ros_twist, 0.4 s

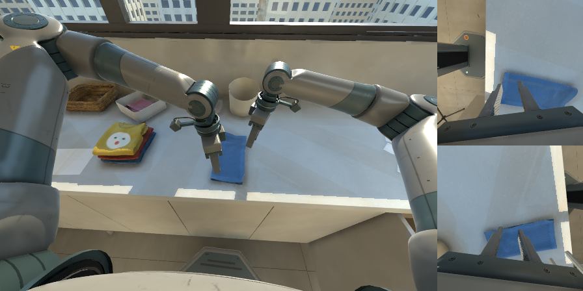R 568 -87 88, 1 10 -99, -91 41 3, 43. L 439 51 83, 0 -11 -99, 95 30 -3, 43. Base. Head 6 48. Camera 135 8 521, 67 7 -74, 10 -99 0

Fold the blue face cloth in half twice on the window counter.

right_twist: {linear: {x: -0.100, y: 0.035, z: -0.021}, angular: {x: 0.03, y: -0.04, z: 0.31}}
right_gripper: {position: 0.043}
left_twist: {linear: {x: 0.004, y: 0.006, z: -0.020}, angular: {x: -0.03, y: -0.03, z: -0.32}}
left_gripper: {position: 0.043}
cmd_vel: {linear: {x: 0.000, y: 0.000}, angular: {z: 0.000}}
head: {pan: 0.00, tilt: 0.00}
